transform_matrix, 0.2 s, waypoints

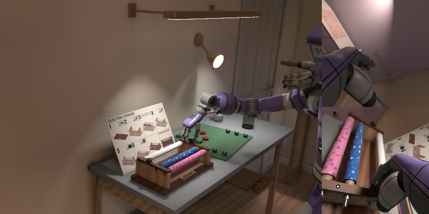R 608 -213 119, 0 -1 -100, 91 42 -1, 29, tips 15 25 125, 23 69 125, 6 69 125, -10 40 65. L 407 301 590, 96 -27 0, -26 -93 28, 96, tips 15 12 123, 21 -106 124, 4 -106 125, -13 -107 122. Base. Camera 917 1402 805, -9 -95 -30, -100 8 4
right matrix: -0.424 0.905 -0.003 0.608 0.905 0.424 -0.005 -0.213 -0.003 -0.005 -1.000 0.119; gripper: 0.029; thumb: 0.015 0.025 0.125; index: 0.023 0.069 0.125; middle: 0.006 0.069 0.125; ring: -0.010 0.040 0.065
left matrix: 0.078 -0.257 0.963 0.407 0.264 -0.926 -0.268 0.301 0.961 0.276 -0.005 0.590; gripper: 0.096; thumb: 0.015 0.012 0.123; index: 0.021 -0.106 0.124; middle: 0.004 -0.106 0.125; ring: -0.013 -0.107 0.122
base: 0.000 0.000 0.000

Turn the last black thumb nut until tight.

right matrix: -0.789 0.614 -0.003 0.609 0.614 0.789 0.002 -0.214 0.004 0.000 -1.000 0.120; gripper: 0.027; thumb: 0.015 0.027 0.125; index: 0.023 0.068 0.125; ring: -0.010 0.040 0.066
left matrix: 0.079 -0.257 0.963 0.407 0.264 -0.926 -0.269 0.301 0.961 0.276 -0.005 0.590
